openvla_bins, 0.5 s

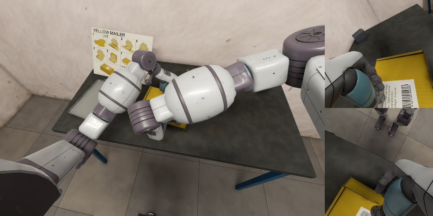R 8 51 679, 28 -38 88, -17 88 44, 31, tips 22 32 153, 29 84 155, 6 84 155. L 35 -77 821, -2 59 81, -98 15 -13, 4, tips 21 -46 153, 30 -70 155, 6 -70 155. Base. Head 11 54. Camera 1518, 0 -58 -81

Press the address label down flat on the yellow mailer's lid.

128 128 128 128 128 128 66 128 128 128 128 128 128 128 128 128 128 135 140 128 128 128 9 128 128 128 128 128 128 128 128 128 128 128 128 128 128
